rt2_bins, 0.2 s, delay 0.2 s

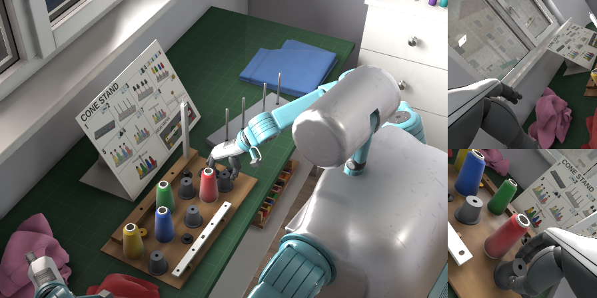R 535 -168 785, 0 0 -100, 94 34 0, 31, tips 15 24 124, 24 70 126, 6 70 126. L 515 459 996, 34 -14 -93, -88 31 -36, 96, tips 15 12 123, 21 -106 124, 4 -106 125. Base. Camera -173 812 2034, 43 -59 -69, -81 -59 0

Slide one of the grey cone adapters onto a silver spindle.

0 128 128 128 128 128 128 219 128 128 127 127 128 127 128 128 127 128 128 128 128 128 128 0 128 128 128 128 128 128 128 128 128 128 128 128
